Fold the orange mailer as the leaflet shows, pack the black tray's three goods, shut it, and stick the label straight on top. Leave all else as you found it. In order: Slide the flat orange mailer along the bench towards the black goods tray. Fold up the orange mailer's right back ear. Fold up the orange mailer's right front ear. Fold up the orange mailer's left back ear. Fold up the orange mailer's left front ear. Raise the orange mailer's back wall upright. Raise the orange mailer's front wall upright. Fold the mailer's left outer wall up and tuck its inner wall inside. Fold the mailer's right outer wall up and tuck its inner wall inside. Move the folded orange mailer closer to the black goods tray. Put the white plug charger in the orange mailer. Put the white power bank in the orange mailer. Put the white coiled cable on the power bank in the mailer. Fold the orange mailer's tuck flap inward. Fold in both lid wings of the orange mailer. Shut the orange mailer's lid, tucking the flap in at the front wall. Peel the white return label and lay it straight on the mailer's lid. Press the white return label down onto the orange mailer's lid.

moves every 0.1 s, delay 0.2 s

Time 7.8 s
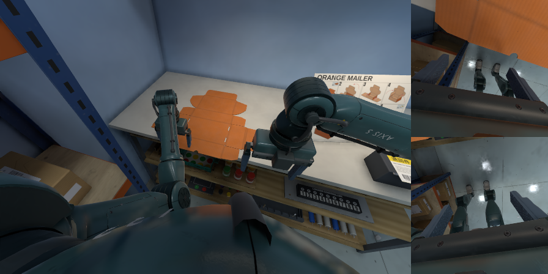C548 R537590300500600501598500479110e608551278 L465626354500600499598500479110e476597284

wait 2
R498500498499500501500
R496500496498501503500
R493500494496503506500e503499497
R490500491494504508500e505497496
R487499489492505510500e504499496
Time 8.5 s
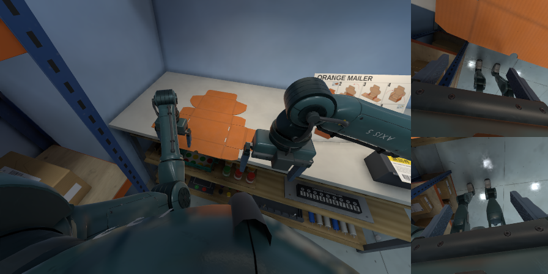C548 R536590299498600499598501478110e608552278 L465626354500600499598500479110e476597284

R483497487491506512500e506498495
R481495485489508514500e508497493
R478491483487509516500e509497492
R476487483485511518500e508501491
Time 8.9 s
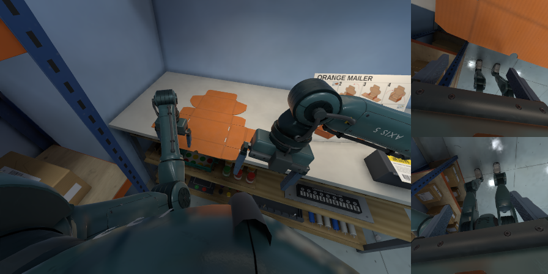C548 R530589294481597488594514469110e610551276 L465626354500600499598500479110e476597284

R474481485483514520500e510500489
R472475488481517521500e510498489
R472469492479519522500e511498488
R473463497477522523500e512498486
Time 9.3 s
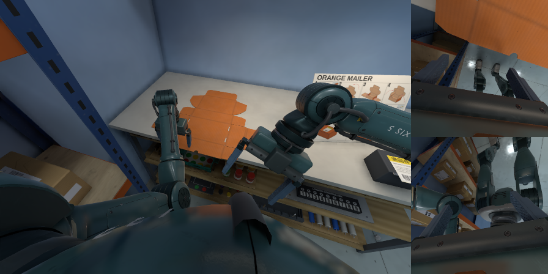C548 R519583287453584473581528448110e613550272 L465626354500600499598500479110e476597284

R476457505475524524500e512498485
R479452514473526525500e511498485
R485449525471529525500e511497484
R494449535469531524500e511497483
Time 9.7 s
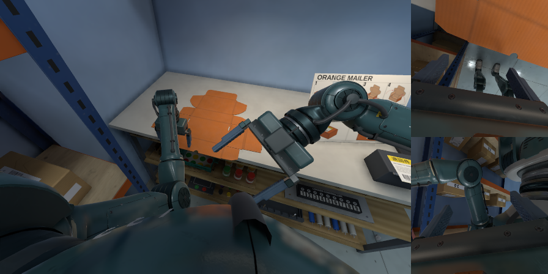C548 R508567287420552470549527417110e617549267 L465626354500600499598500479110e476597284

R504451546467533524500e511497482
R514456555465534525500e510499482
R526464563463535525500e510499481
R539475567462536524500e510497480
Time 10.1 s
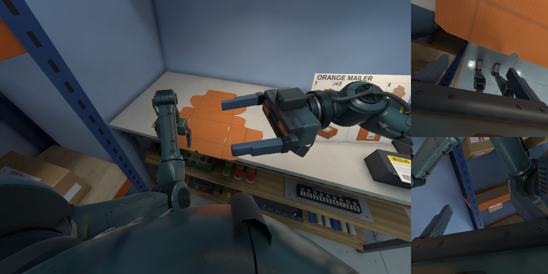C548 R507546303401511498501491400110e622547260 L465626354500600499598500479110e476597284

R550486568460537524500e509495481
R555496566456536526500
R553504561452534529500
R549511552451532532500
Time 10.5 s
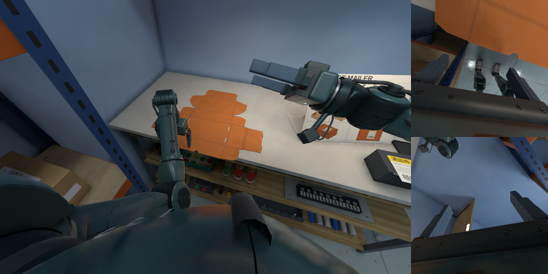C548 R524536331413491549469434432110e626545253 L465626354500600499598500479110e476597284

R546519542451530534500e499494503
R544526532452530536500e499493504
R541532522454531535500e498493506
R536537511456531534500e498494506
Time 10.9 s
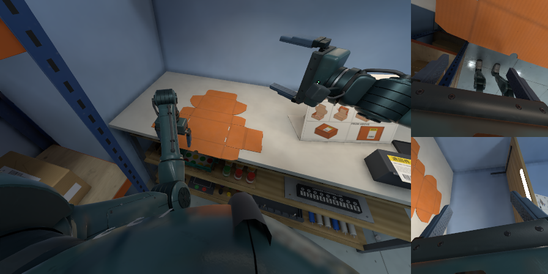C548 R544542352445508583495400506110e627543251 L465626354500600499598500479110e476597284

R531538500458532532500e498494506
R527538491460532529500e498494506
R523536482462532525500e497493506 Le500500500
R519534475464531522500e497494507
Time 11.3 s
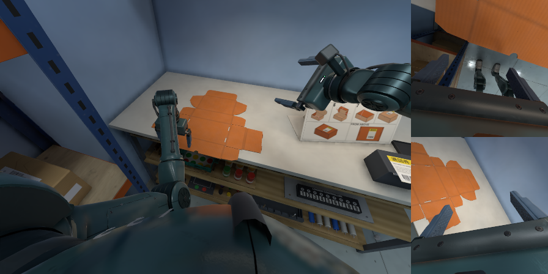C548 R557555356470539587547427549110e626541253 L465626354500600499598500479110e476597284

R515529470467531518500e498494506
R512524466469529515500e498494506
R510519464471527512500e498493505 Le500499500
R508514463473525509500
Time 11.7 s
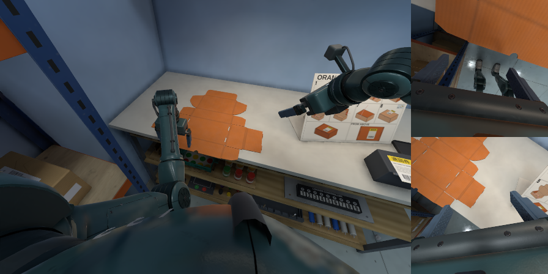C548 R566571345488577562589481541110e625539256 L465626354500600499598500479110e476597284

R506510463475523506500
R504506465477521504500
R504502468480518502500
R504500472482515500500
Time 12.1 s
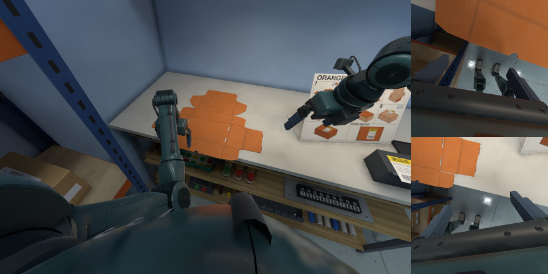C548 R570576329494595532600503509110e624536257 L465626354500600499598500479110e476597284

R503499476485513499500
R502498479488511499500
R502497483491508499500
R502498488493505499500
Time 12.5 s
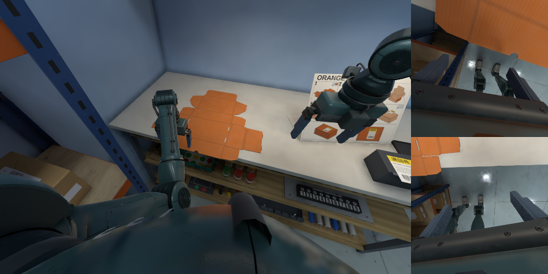C548 R571576319498599511599503489110e623535259 L465626354500600499598500479110e476597284

R501499493495503500500
hold
hold
hold
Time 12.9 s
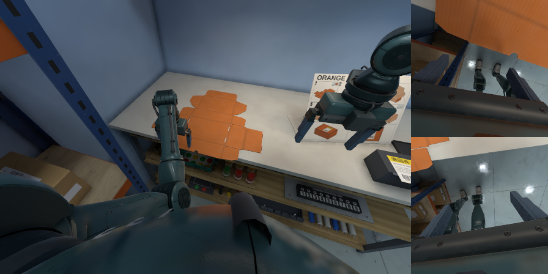C548 R572576313500600500598500480110e623534259 L465626354500600499598500479110e476597284

B504500499
B513498496
B526496492
B538494488
B549493485
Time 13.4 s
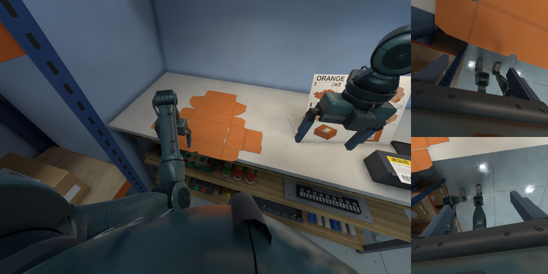C548 R572575314500600500598500480110e624534260 L466626354500600500598500479110e476597285

B558491483
B563490481
B565490480
R501500500 B564490480
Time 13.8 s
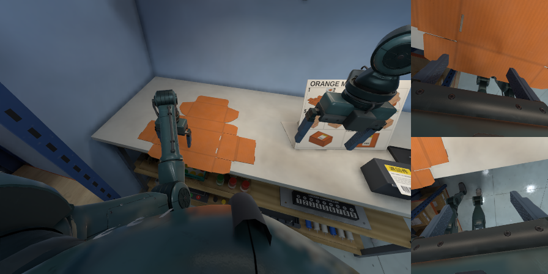C548 R572575314500600500598500480110e624534259 L465626354500600499598500479110e476597285

B561491481
B555492483
R500500499 B546493486
B535494489
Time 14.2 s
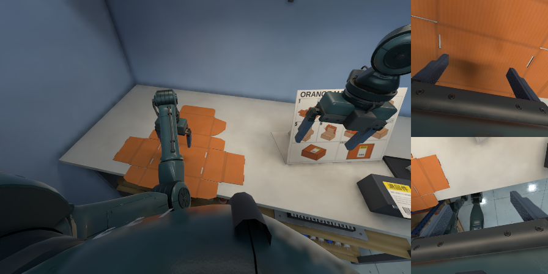C548 R572576313500600500598500480110e623534259 L465626354500600499598500479110e476597284

B523496493
hold
hold
hold
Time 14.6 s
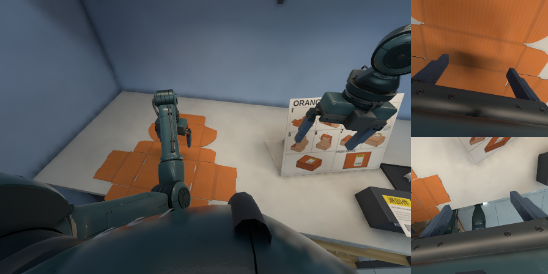C548 R572576313499600500598500480110e624534259 L465627353500600499598500479110e476597285

hold
hold
hold
hold
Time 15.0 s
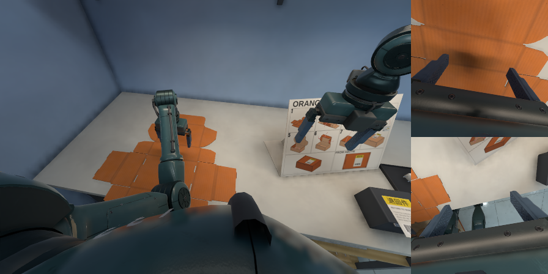C548 R572576313500600500598500480110e623534259 L465626354500600499598500479110e476597285

hold
L501499501
L502496504502500500500
L504491509504501500500e496500504
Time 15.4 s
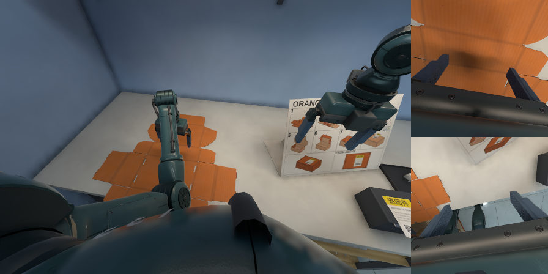C548 R572576313500600500598500480110e623534259 L465626354500600499598500479110e476597284

L507486514506502500500e492500507
L510482517507503500500e491499509
L513478520508503500500e490497511
L517475521509504501500e488497513
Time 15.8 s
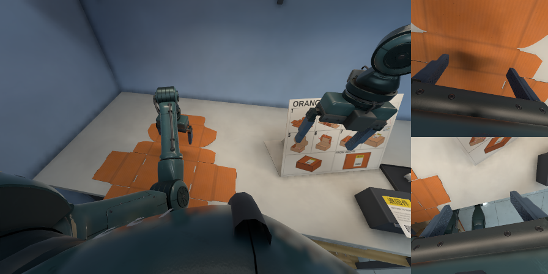C548 R572576313500600500598500480110e623534259 L467623357500600504597501478110e474597286

L520473521510505501500e486496514
L523472519511506501500e484496515
L525472516510506501500e481494516
L527474513509507501500e480493517
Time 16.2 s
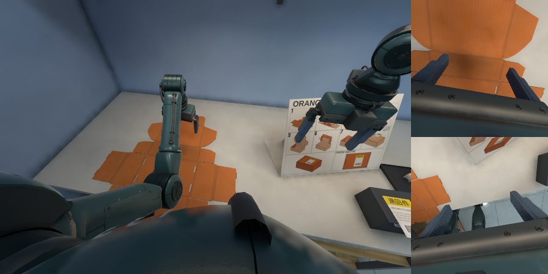C548 R572575313500600500598500480110e623534259 L474613366499599517596506473110e469595291

L528476510508510501500e477491519
L529476506507514501500e474487522
L527474503506518501500e471482524
L523472500505520500500e468477526
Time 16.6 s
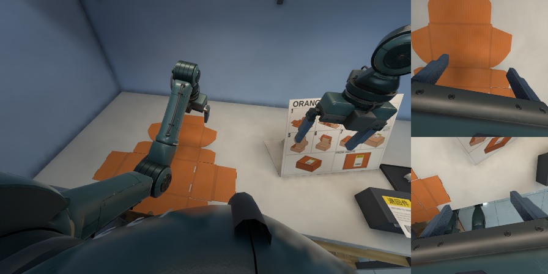C548 R572576313500600500598500480110e623534259 L485602372500595530592512463110e461592299

L517470497503519500500e466472527
L510468495503515500500e463466526
L502465492502509499500e460460524
L493466489501503499500e456455521
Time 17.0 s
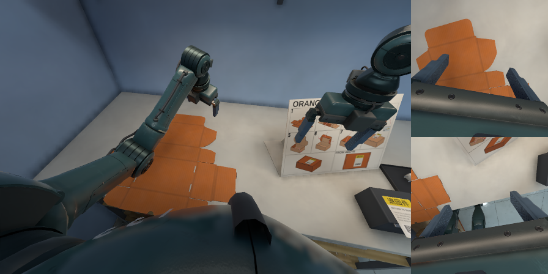C548 R572576313500600500598500480110e623534259 L494592372506593536581516444110e448583309

L485472485499498499500e455453516
L477479482496494500500e456452510
L471486478493491500500e456454503
L467491476490489500500e457457497
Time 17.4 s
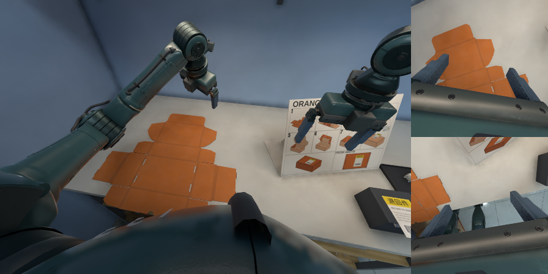C548 R572576313500600500598500480110e623534259 L493577368509592538576518438110e430565318

L465495474489488501500e461461493
L465497473488486501500e463464489
L466499473488485500500e468469487
L469499474488485500500e471476486
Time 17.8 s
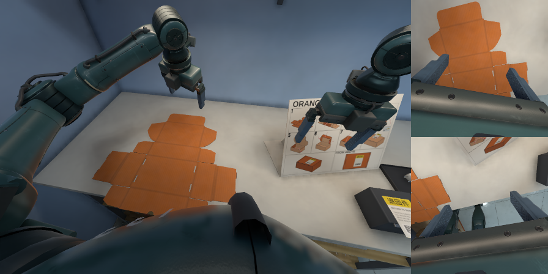C548 R572576313500600500598500480110e623534259 L479573358503596527585512448110e413547317

Re500499500 L473500476488486499500e476481486
Re500499500 L477500478490488499500e480485486
L482501481491490500500e483489488
L487500485493492500500e488493491
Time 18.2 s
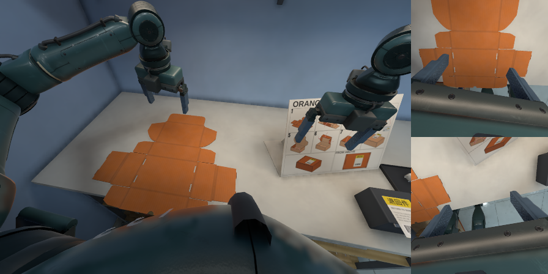C548 R572576313500600500598500480110e623535259 L466573347500599511594504466110e400537311

L491499490495494500500e491494493
L495500494e495497496
L499500498499499500500
hold
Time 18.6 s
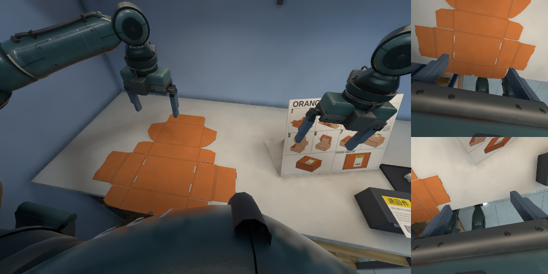C548 R572576313500600500598500480110e623534259 L460573340500600501598500478110e395533307

hold
hold
R500501500 L500501500
R500507500e500509500 L500506500e500506500
R500515500e500517500 L500515500e500515500
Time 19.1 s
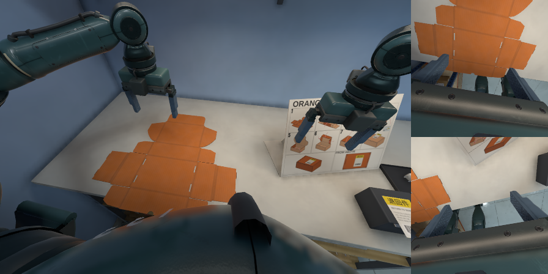C548 R572576313500600500598500480110e623534259 L460573340500600500598500479110e394533307

R500522500e500523500 L500522501e500522500
R500524500e500524500 L500525501e499524499
R500523500e500524500 L500523500e500524500
R500518500e500519500 L500517500e500520500
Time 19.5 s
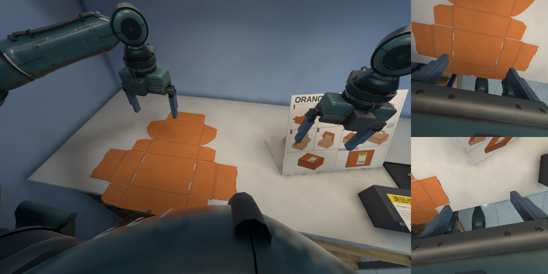C548 R572576313500600500598500480110e623534259 L460573340500600500598500479110e394533307

R500509500e500510500 L500509500
hold
hold
hold
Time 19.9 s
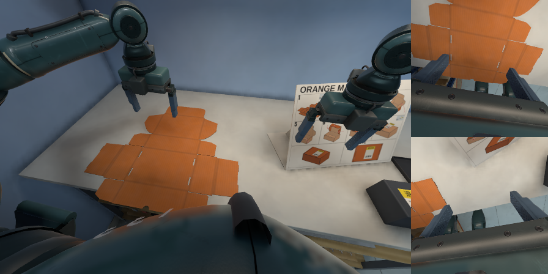C548 R572575313500600500598500480110e623534259 L460573340500600500598500479110e394532307

hold
R487507506500500500460 L494514495500499500490
R472513513500500500460 L488529490
R457519520500499500460 L481545487500498500500
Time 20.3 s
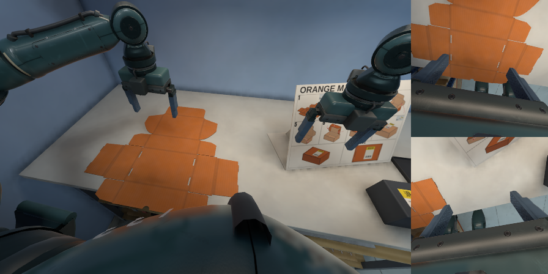C548 R571576314500600500598500480110e623534259 L460573340500600500598500479110e394533307

R449522524500499500460 L478553485500498499500
R445525525500499500460 L477557482500498499500
R444525525500499500460 L478557483500498500500
R445525524501499500460e455507537 L483559486500498500500
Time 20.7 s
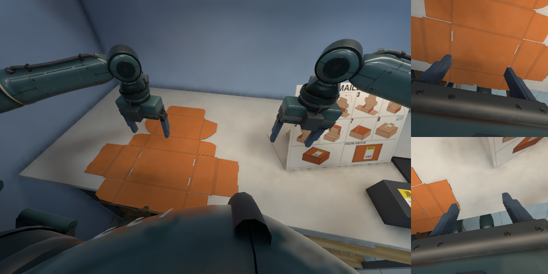C548 R553584322499600499598500481078e614537272 L452593334500600500598500482100e387539300

R445525525501499500460 L488559490
R445524525501499500460 L494547495
R444525525501499500460 L497532498
R445525526501499500462 L500515500
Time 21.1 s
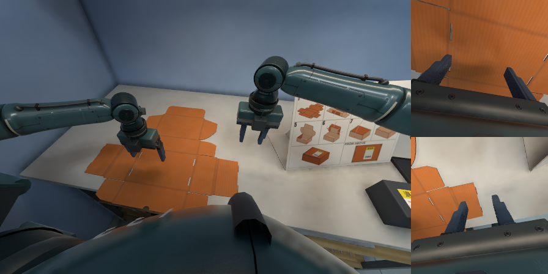C548 R529595332500600499598500482042e596541289 L445617328500600500599500484100e381546293

R447527525 L500505500
R455537521e447515510
R465545516 Le500497501
R481541510501499500500
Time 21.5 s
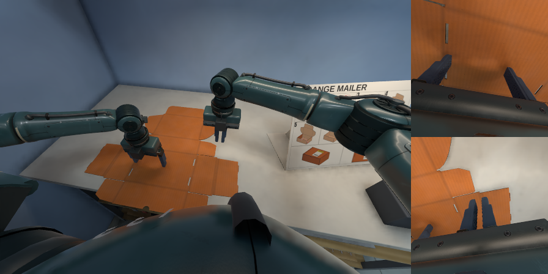C548 R506606342500600499599500483006e571547298 L445623328500600500599500484100e382549293

R493532504 L500501500
R500526502 L500510500
R501523501 L501517500
R501515500 L501513500
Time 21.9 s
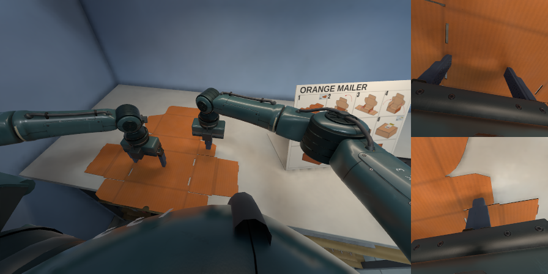C548 R499622345501600500599499484000e557554298 L445624328500600500599500484100e382548293

R500505500 L500506500
hold
hold
R505504502 L505505503
R512504504499501500500 L512505506500501500500
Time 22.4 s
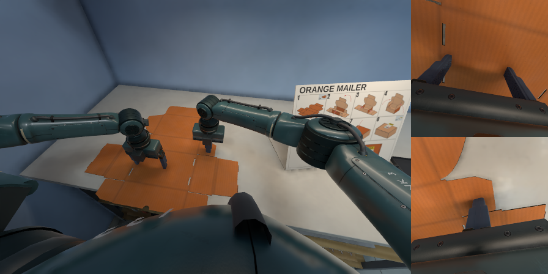C548 R499626345500600501599500484000e556557298 L445627329500600500599500484100e382550294

R523505507499503500500 L521505511500502500500
R532505509499503500500 L528505514500503500500
R539504510499504500500 L534505517500503499500
R541504511499504499500 L536505519500504499500e530507525
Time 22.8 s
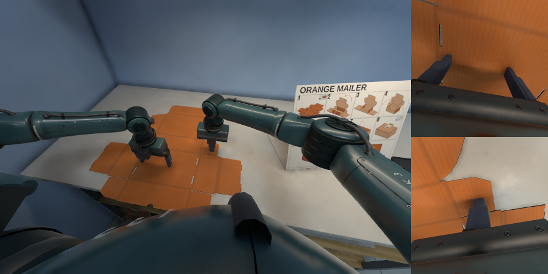C548 R503626347499600500599501483000e560558298 L449627331500600500598500483100e386551298

R542504512500504499500 L539505519500504500500e533505526
R541504512500504499500e521497497 L538505519500504500500
R539504511499504499500e518497496 L535504517500504499500
R535504510499503500500e515498497 L532504516500503499500
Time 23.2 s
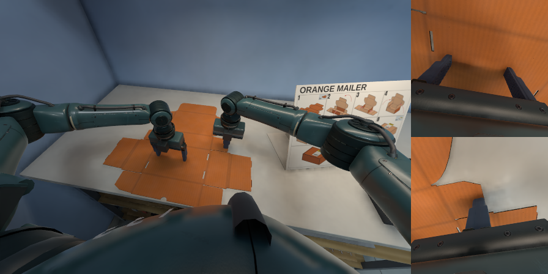C548 R519626352499600501597501478000e569557297 L465626338500600500597500477099e398553308

R528504507499503500500 L525504513500502500500
R521503505 L518504509500502500500
R512498503 L509504504
R510493501
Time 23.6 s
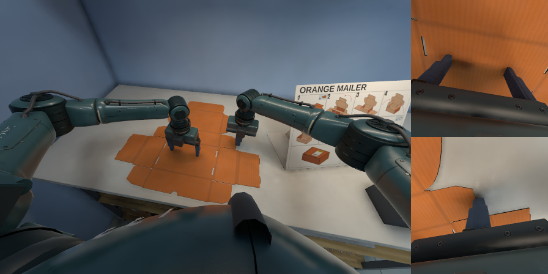C548 R530626355499600500597501474000e576556296 L476627344500600500597500474100e409555315

R523492498
R539496495
R538502495
R523507496
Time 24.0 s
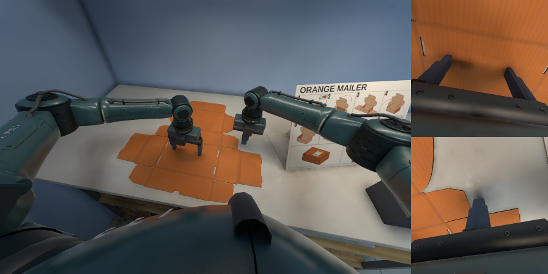C548 R539624354500600500596500473000e580555294 L478627345500600500596500473100e411555315

R509510498
R504510500
R501507501
hold
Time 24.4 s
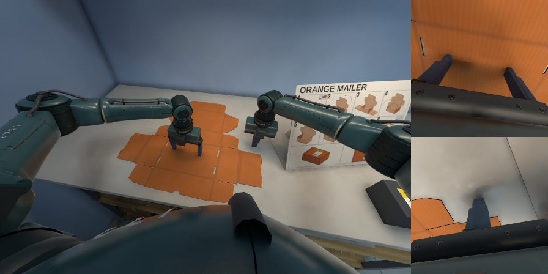C548 R548627353500600500596500473000e588556291 L478627345500600500596500473100e411555315

hold
R498499500500497500500 L500499500
R494495500500494500500 L497494499500500500500
R483493502500495500500e491495505 L485492495500497500500
R475495503e483495509 L473493490500494499500
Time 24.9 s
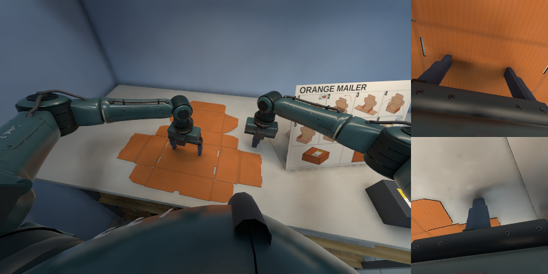C548 R548627353500600500596500473000e588556291 L478627345500600500596500473100e411555315

R478500503 L476498492500495499500
R486504502 L487503496500498500500
R494508501 L496509498
R497509501 L499512499
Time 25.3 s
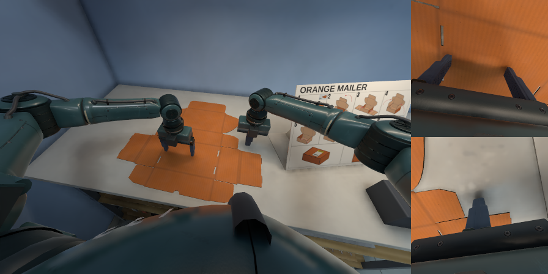C548 R540625354500600500598500479000e583555293 L470624342501600500598499479100e403553311

R500506500 L500509500
R500505500
hold
hold
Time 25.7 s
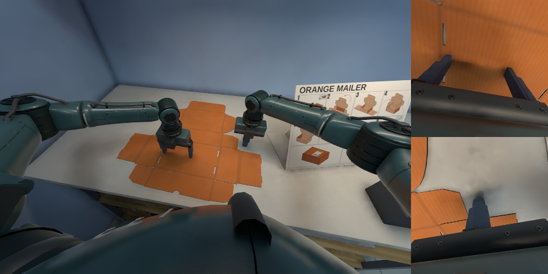C548 R538627354500600500598500479000e581556294 L469627341500600500598500479100e403554311

R495503501 L500510500
R490501501 L500514500
R485501502 L501515499
R486501504 L502515499
R491502504 L503515499
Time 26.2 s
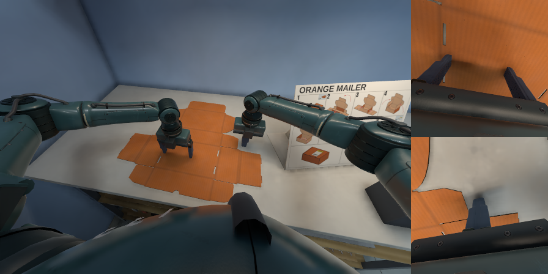C548 R536627355500600500598500479000e579556295 L469627342500600500598500479100e403554311

hold
hold
hold
R496501502
